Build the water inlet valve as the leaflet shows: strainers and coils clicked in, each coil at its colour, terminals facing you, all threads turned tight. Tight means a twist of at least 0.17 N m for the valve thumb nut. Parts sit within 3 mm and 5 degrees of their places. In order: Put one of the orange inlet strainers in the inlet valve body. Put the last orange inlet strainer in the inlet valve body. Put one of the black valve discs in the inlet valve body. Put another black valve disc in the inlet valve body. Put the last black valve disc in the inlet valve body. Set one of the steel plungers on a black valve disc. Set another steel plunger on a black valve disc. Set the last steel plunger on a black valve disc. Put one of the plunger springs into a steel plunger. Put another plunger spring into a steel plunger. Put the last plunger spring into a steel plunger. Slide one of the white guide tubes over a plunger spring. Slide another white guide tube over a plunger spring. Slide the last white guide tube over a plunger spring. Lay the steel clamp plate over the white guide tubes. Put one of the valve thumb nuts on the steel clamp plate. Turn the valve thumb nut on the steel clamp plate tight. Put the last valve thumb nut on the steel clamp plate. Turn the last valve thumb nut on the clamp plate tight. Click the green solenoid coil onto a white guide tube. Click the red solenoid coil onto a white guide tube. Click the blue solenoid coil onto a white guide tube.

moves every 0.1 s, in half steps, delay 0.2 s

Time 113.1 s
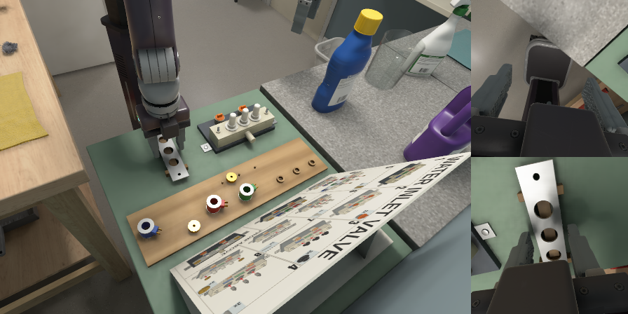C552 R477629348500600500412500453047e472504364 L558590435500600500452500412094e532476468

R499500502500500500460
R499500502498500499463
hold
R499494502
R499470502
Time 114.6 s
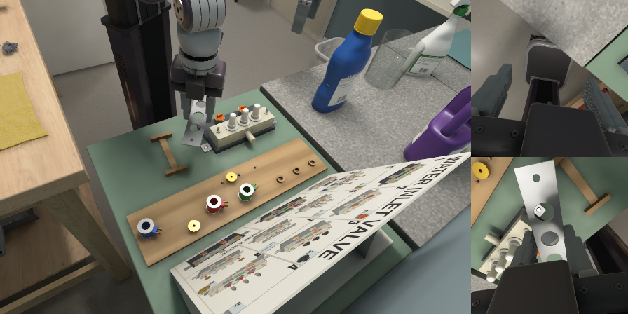C552 R497608358500600502402499517038e482486380 L559590435500600500452500412094e532476468

R584492544503582497500
R564508535501562496500
R539526521501538496500
R517536511501518498500
R505536504
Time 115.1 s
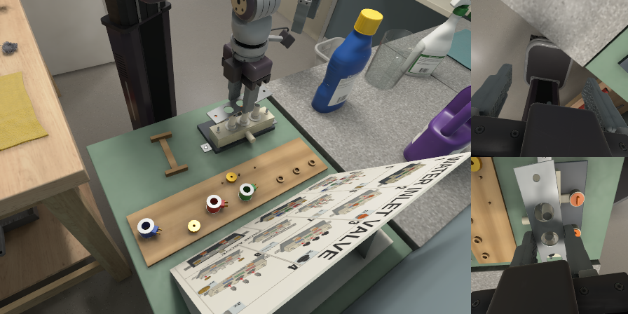C552 R518607369503600503439500579038e494486387 L558590436500600500452500412094e532476468

R499532504
R499524504
R499512504
hold
hold
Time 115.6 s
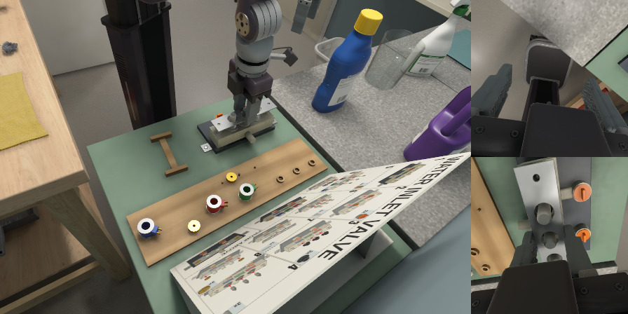C552 R521616370504600503445500584038e499494385 L558590436500600500452500412094e532476468

hold
R500500500
R500502500
R499504502
R499504502
R499504502
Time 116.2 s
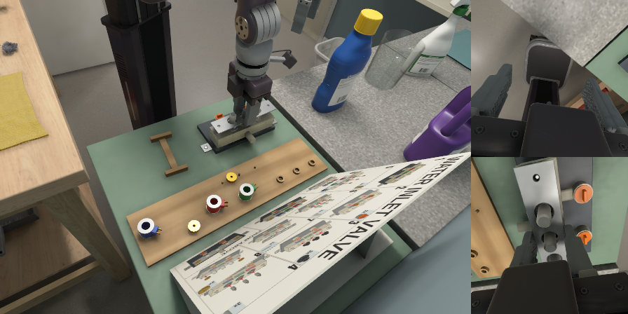C552 R521617370504600503445500584038e499495385 L558590436500600500452500412094e532476468

R501504503
R501504503
R499502502
R497502501
R497502501
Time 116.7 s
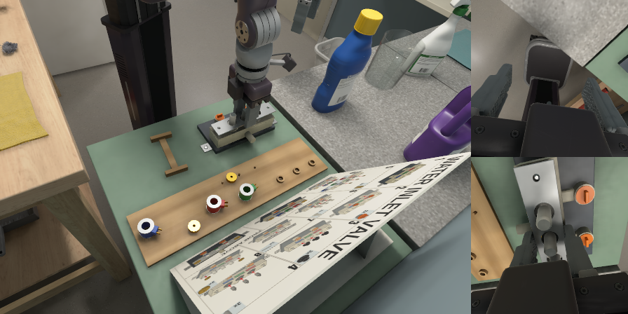C552 R521619370504600503445500584038e500496384 L558590436500600500452500412094e532476468

R497502501
hold
R497502503496500505500
R497504501495500509500
R499506502495500507500
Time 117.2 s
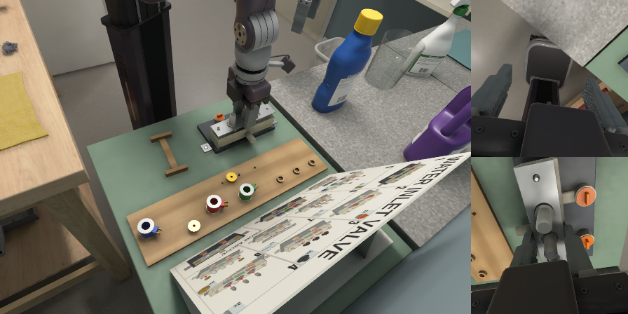C552 R521620370505600503445500584038e500497384 L558590436500600500452500412094e532476468

hold
hold
hold
R499494504501500496500
R499486502505500493500
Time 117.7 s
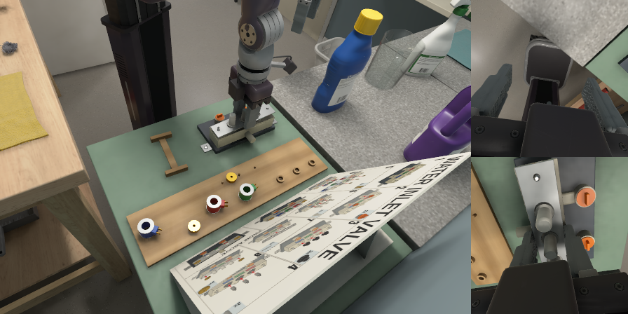C552 R521620370501600501445500584038e502497385 L558590436500600500452500412094e532476468

R499484502505500493500
hold
R499496502
hold
hold
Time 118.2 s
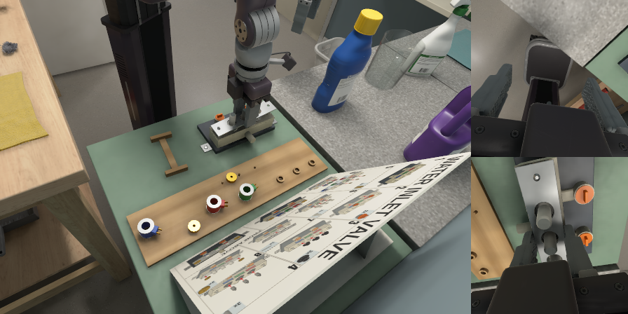C552 R521618370505600503445500584038e499496384 L558590436500600500452500412094e532476468

hold
R499494502497500503500
R499492502496500505500
R499490502495500507500
R497492501495500507500
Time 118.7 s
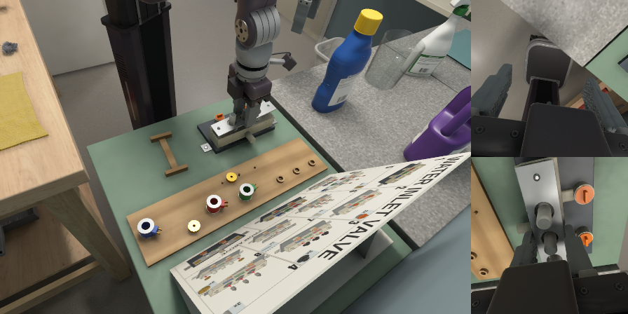C552 R521618370504600503445500584038e500495384 L558590436500600500452500412094e532476468

R495494502
R490496503
hold
R497498503
R503498503
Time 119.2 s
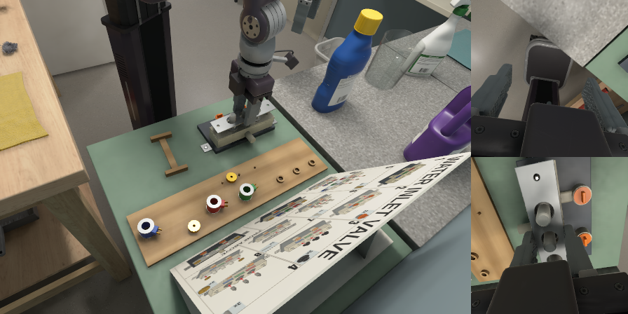C552 R520617370500600500446500584038e501494386 L558590436500600500452500412094e532476468

R506498500
R507498498
R506498500
R504496501
hold
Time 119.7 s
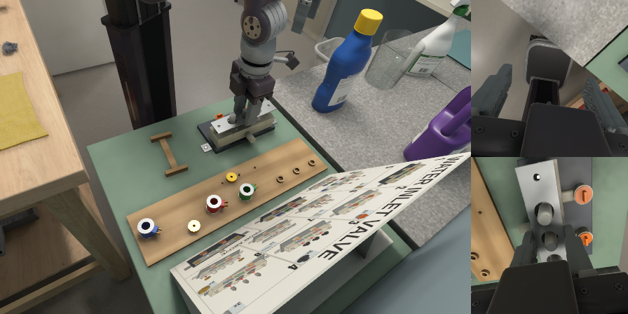C552 R521617369499600500446500584038e501495386 L558590436500600500452500412094e532476468

R497498503
R492498505
hold
hold
hold
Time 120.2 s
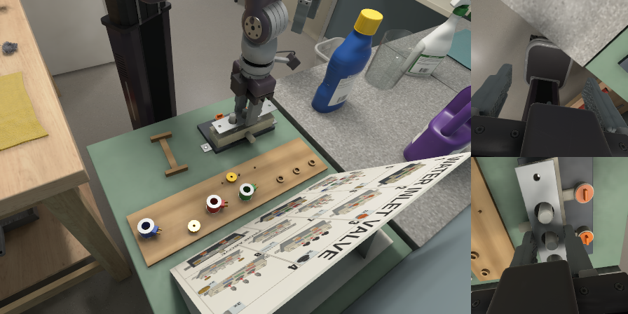C552 R521617370500600500446500584038e501494386 L558590436500600500452500412094e532476468

R499500502
R499502504
R499504504
R499504502
R499504502
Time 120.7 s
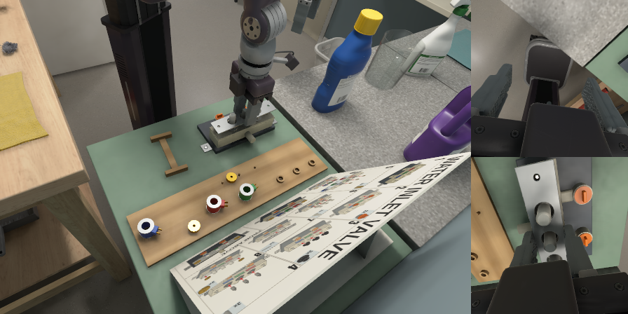C552 R521618370499600500446500584038e501495386 L558590436500600500452500412094e532476468

R499504502
R499502502
R499500502
R499502502
R499502502
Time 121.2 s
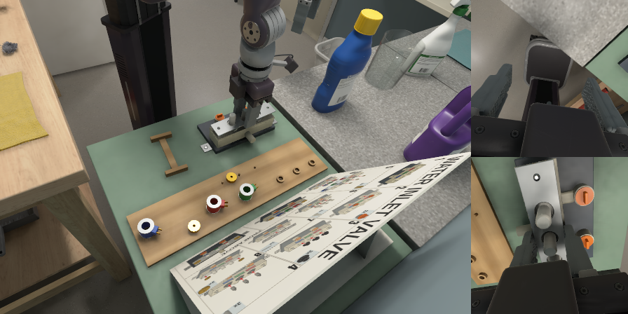C552 R521619370499600500446500584038e502496385 L558590436500600500452500412094e532476468

R499502502
hold
R499502502496500505500
R497502501493500508500e519504505 Le500502500
R499500502495500507500
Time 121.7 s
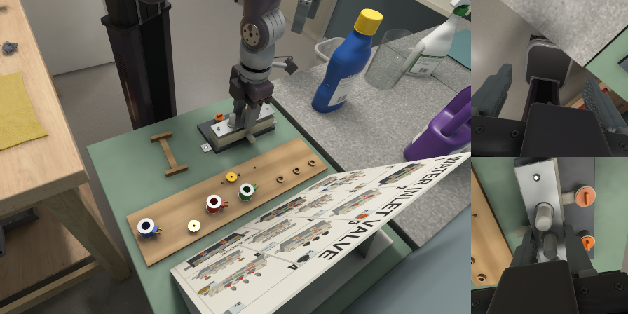C552 R521620370499600500446500584038e502497385 L558590436500600500452500412094e532476468

hold
hold
hold
R497500501
R497504501498500499510
R499504502498500499507
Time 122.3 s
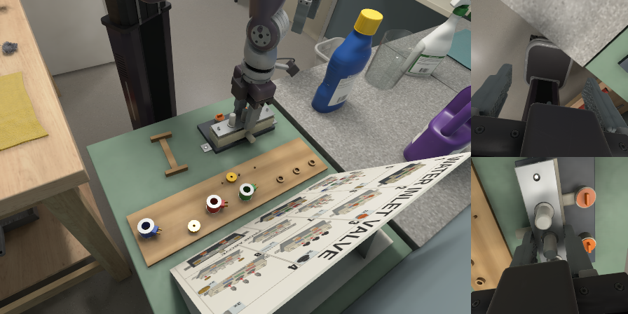C552 R521621370495600497445500584038e505498386 L558590436500600500452500412094e532476468

hold
R499498502500500500500
R499494502
R499470502
R498444499500498500485
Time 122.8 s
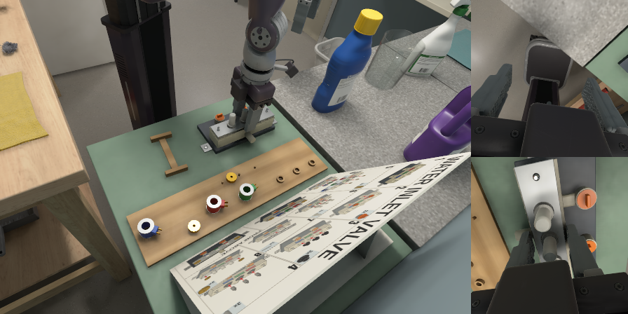C552 R521622370495600497445500584045e505499386 L558590436500600500452500412094e532476468

R491426484500494500500
R484426464500486500500
R475454437502464501500
R468486413503444499500
R466504402503434499500
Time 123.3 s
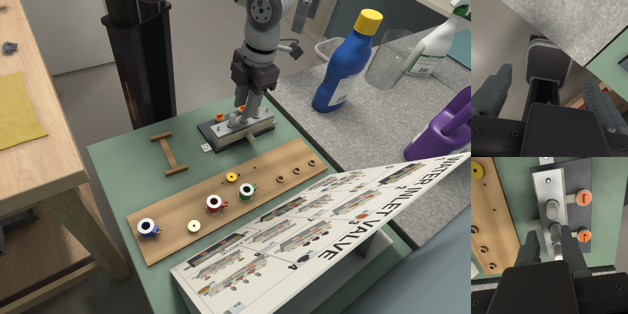C552 R519608366496600496441501581030e499487387 L558590436500600500452500412094e532476468

R466506402502432501500
R465504406500430500500
R462504407501430498500
R463504405503432499500
R464504403502432501500
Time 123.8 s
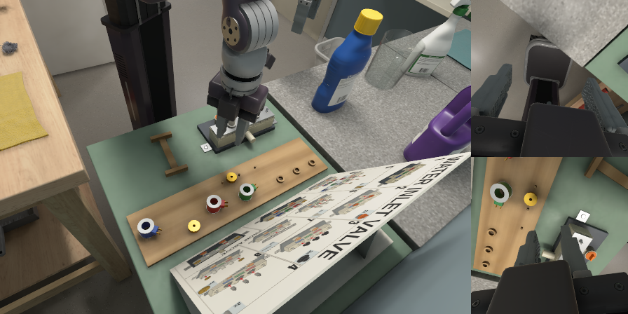C552 R511607341499600497406500534030e489491373 L558590435500600500452500412094e532476468

R464506403500430500500
R465508406500432500500
R467512413500436500500
R469522424499444502500
R480536452499464502500
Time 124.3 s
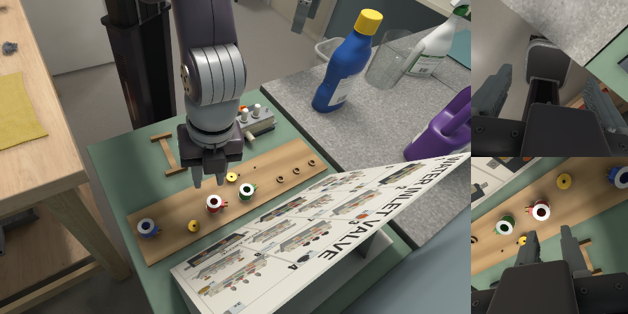C552 R501609314501600500404501471030e481502360 L558590435500600500452500412094e532476468

R491544479497484501500
R497530497
hold
hold
hold
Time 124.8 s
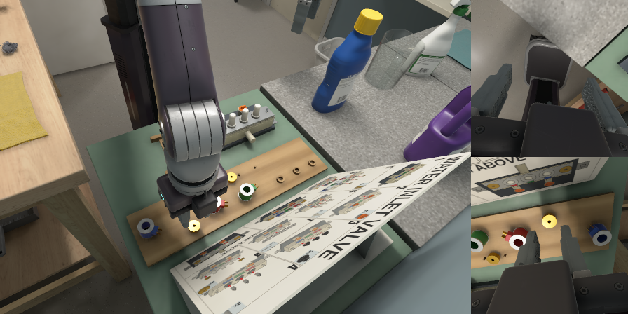C552 R497618303500600500416500445030e478516354 L558590435500600500452500412094e532476468

R499508502500484500500
R500520500500468500500
R500534500500470500500
R499544502500478500500
R499538504
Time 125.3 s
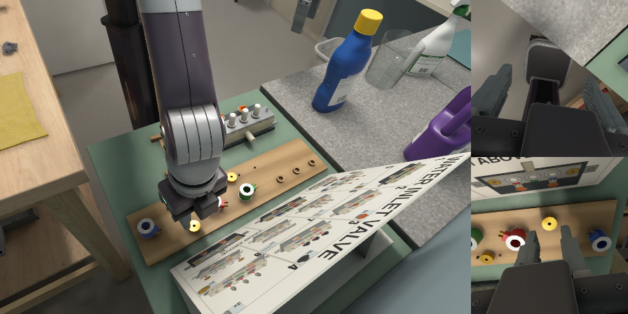C552 R497620303500600500423500436030e479518353 L558590436500600500452500412094e532476468

R499524504498496499500
R499512502
R499506504500500500470
hold
hold
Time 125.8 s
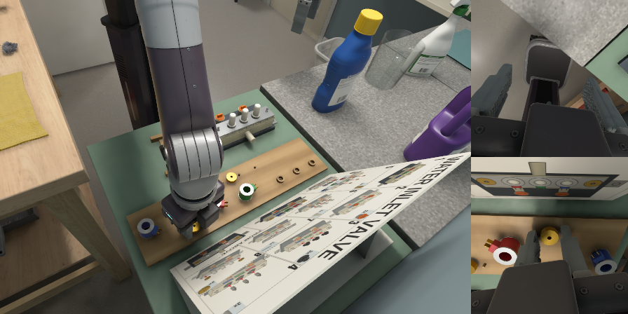C552 R497629303500600500430500428030e479526352 L558590436500600500452500412094e532476468

hold
R499494502
R499472502
R499442504
R500416511500492500500
R501406520500478500500
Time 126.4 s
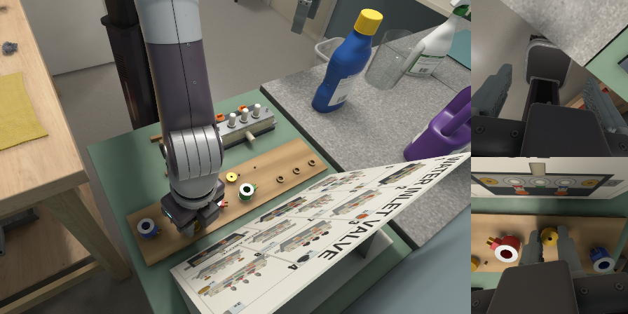C552 R497626303500600500430500428022e479524352 L558590435500600500452500412094e532476468

R504422536500452500500
R506448553502430501500
R508474563502418501500
R508490563502414501500
R508496563502414501500
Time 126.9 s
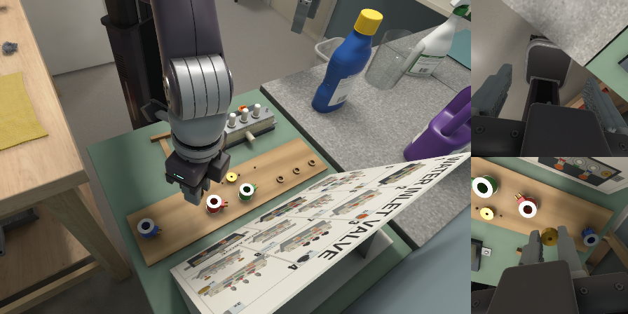C552 R498607311500600499464499407022e479504358 L558590436500600500452500412094e532476468

R508496563502414501500
R508494565502416501500
R508494563501416498500
R508496563501416498500
R507496562502416501500
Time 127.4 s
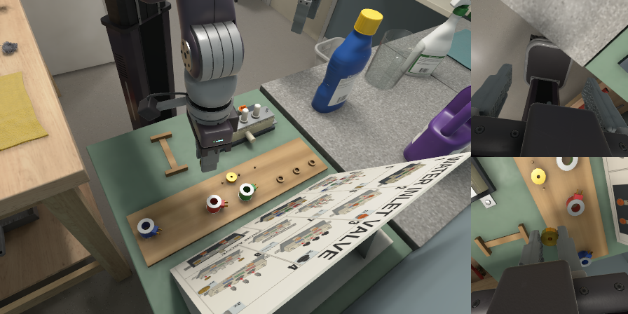C552 R501607328500600500543500410022e481495366 L558590436500600500452500412094e532476468

R507496562502416501500
R508496563500416500500
R508496563500416500500
R508496563502416501500
R509496561503416499500
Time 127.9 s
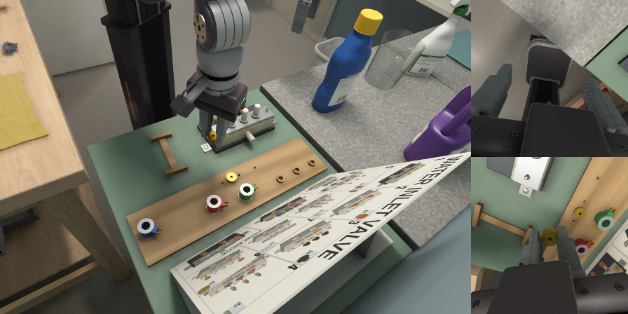C552 R503606344500600499595500468022e484489373 L558590436500600500452500412094e532476468

R508500559501418498500
R505520549501432498500
R503540537500452500500
R500540522500476500500
R502528507
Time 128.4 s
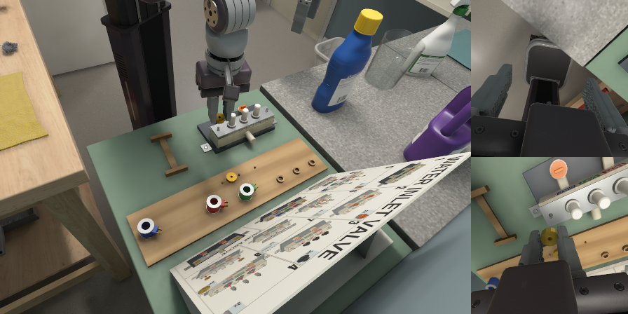C552 R506609358500600500593500537022e488486379 L558590436500600500452500412094e532476468

R499514502
R497502501500500500500
hold
hold
R499502504
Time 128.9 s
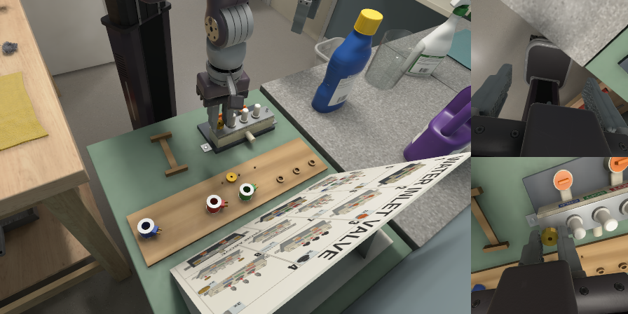C552 R506615360500600500590500544022e491492378 L558590436500600500452500412094e532476468

R499506504
R499510504
R499512504500508500500
R499506502498546499500
R499500502498588499500e505500493 Le499500502
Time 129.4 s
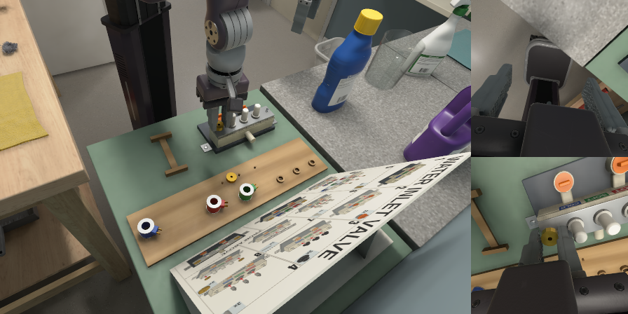C552 R506617360500600500590500543022e492493377 L558590436500600500452500412094e532476468

R499500502500606500500
R499500502500610500500
R499500502500610500500
R499500502500610500500
R499500502500610500500
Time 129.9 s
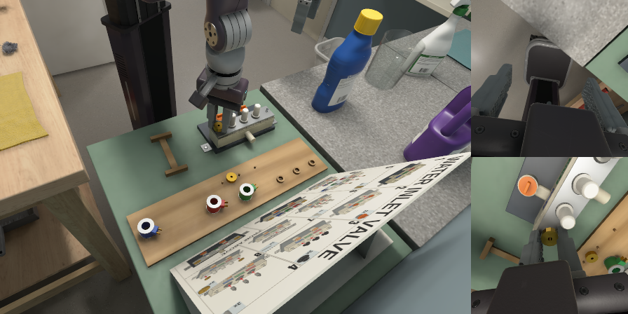C552 R506618360500600500592500460022e492493376 L558590436500600500452500412094e532477468

R497500501500610500500
R497500501500612500500
R497500501500612500500
R497500501500610500500
R497500501500610500500
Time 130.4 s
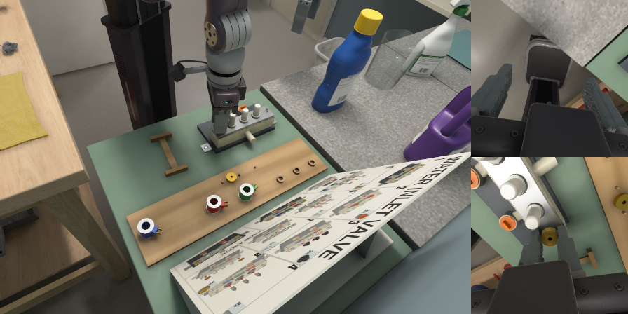C552 R506618360500600500512500401022e492493376 L558590436500600500452500412094e532477468

R497500503500610500500
R497500503500610500500
R497500503502610501500
R499500504502610501500
R499500504500612500500
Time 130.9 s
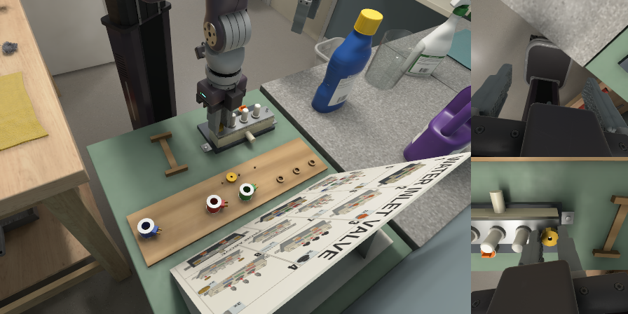C552 R506618360501600500421500439022e492493376 L558590436500600500452500412094e532477468

R499500504500612500500
R499500504500610500500
R499500504500610500500
R499500502500610500500
R499500502500610500500
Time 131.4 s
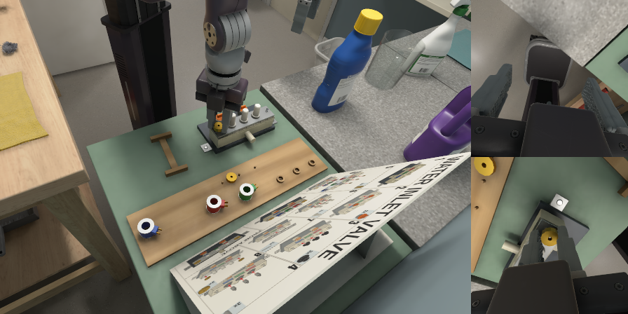C552 R506618360500600500408501538022e492493376 L558590436500600500452500412094e532477468

R499500502500610500500
R499500502500610500500
R499500502500612500500
R499500502500612500500
R499500502500610500500
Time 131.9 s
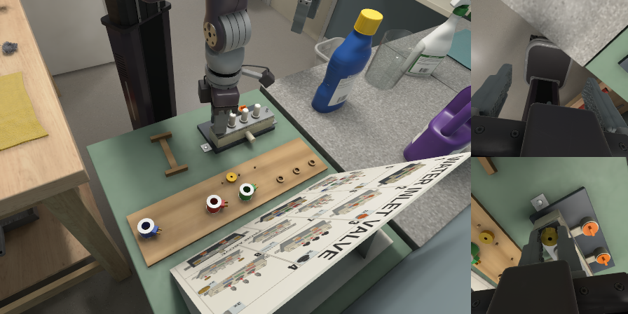C552 R505618360500600500486500599022e492493376 L558590436500600500452500412094e532477468

R499500502500602500500
R499500502500564500500
R499500502500524500500
hold
hold
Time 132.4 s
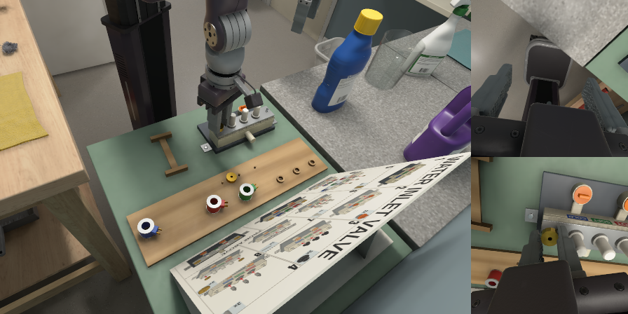C552 R505618360500600500562500579022e492493376 L558590436500600500452500412094e532477468

R500500500500498500510
R500500500500498500505
R499498502500492500500
R497496503500450500500
R497498503500406500500
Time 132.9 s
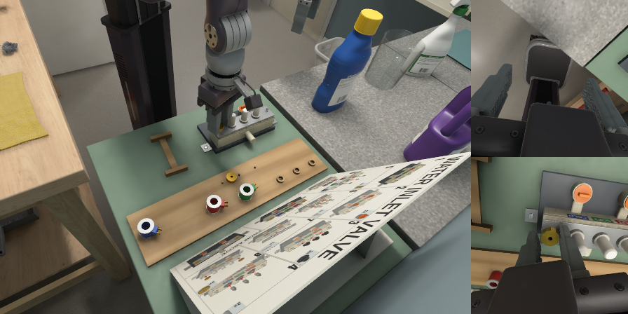C552 R506618360500600500561500579027e492494376 L558590436500600500452500412094e532477468

R499498502500386500500
R499498502500382500500
R499496502501380498500
R499496502501380498500
R499496502500382500500
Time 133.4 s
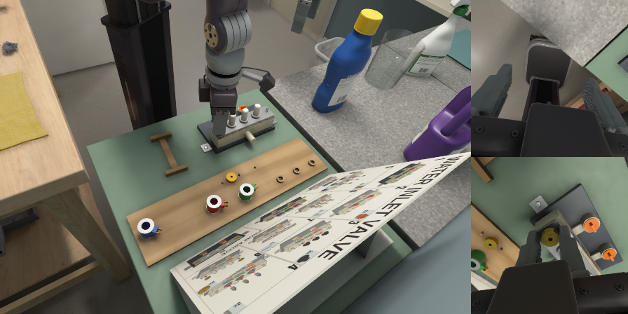C552 R505618360500600500475500597027e492494376 L558590436500600500452500412094e531477468

R499496502500382500500
R499496502500382500500
R499498502500382500500
R499498502500382500500
R499498502500380500500
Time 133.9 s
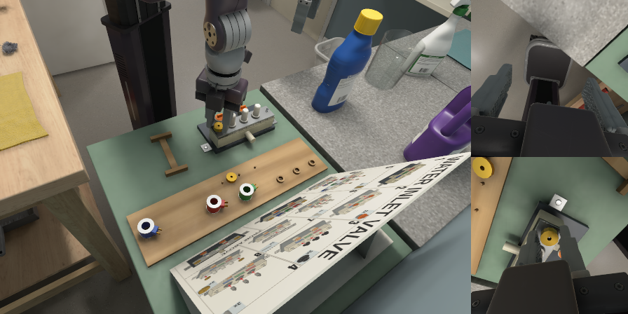C552 R505617360500600500402500520027e492493376 L558590436500600500452500412094e532477468

R499498502500380500500
R499498502500382500500
R499498502500382500500
R499498504500382500500
R499498504500382500500
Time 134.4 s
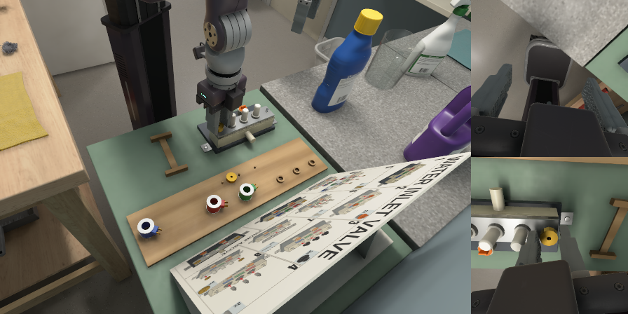C552 R505617360500600500439500421027e492493376 L558590436500600500452500412094e532477468

R499498502500382500500
R499498502500382500500
R499498502500382500500
R499500502500380500500
R499500502500380500500
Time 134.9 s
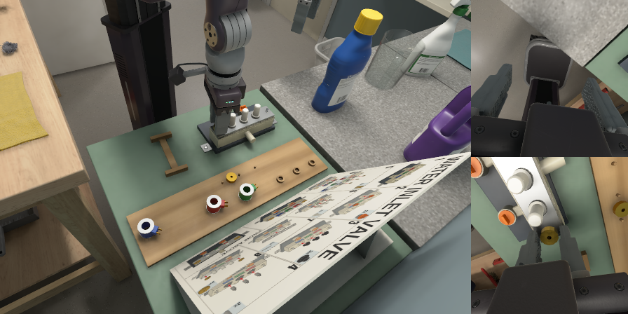C552 R505618360500600500544500410027e492493376 L558590436500600500452500412094e532477468

R499500502501382498500
R499498504501382498500
R499498504500382500500
R499498502500390500500
R499498502500428500500
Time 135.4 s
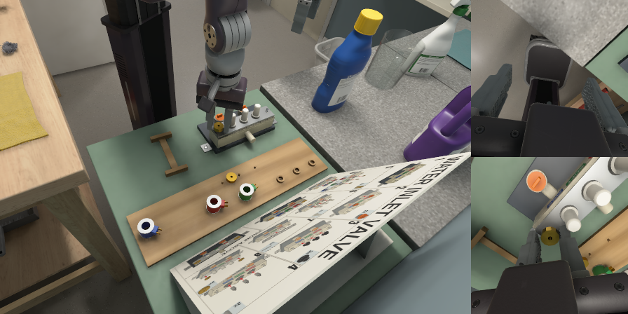C552 R505618360500600500600500501027e492494376 L558590436500600500452500412094e532477468

R499498502498472499473
hold
R499498504500500500500
hold
R499498504500508500500
